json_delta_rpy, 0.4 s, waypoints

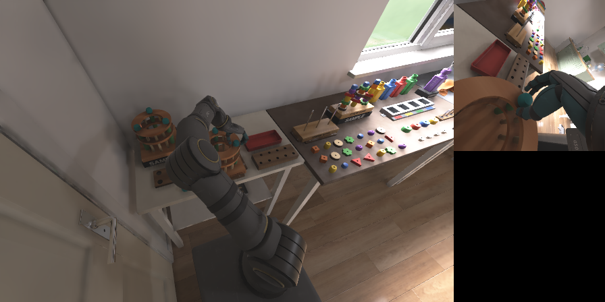R 502 -86 168, 0 1 -100, -31 -95 -1, 37, tips 11 15 104, 20 64 105, 5 64 105. Base. Camera 13 133 743, 61 -22 -76, -34 -94 0

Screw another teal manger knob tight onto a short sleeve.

{"arm": {"position": {"x": -1.2, "y": 1.1, "z": -1.0}, "rotation": {"roll": -0.1, "pitch": -0.6, "yaw": 58.6}, "grip": 0.49, "thumb": {"thumb_x": -0.1, "thumb_y": -1.4, "thumb_z": 0.0}, "index": {"index_x": 0.0, "index_y": 0.2, "index_z": 0.3}, "middle": {"middle_x": 0.0, "middle_y": 0.9, "middle_z": 0.0}}, "base": {"forward": 0.1, "left": 0.0, "turn_left": 0.0}}
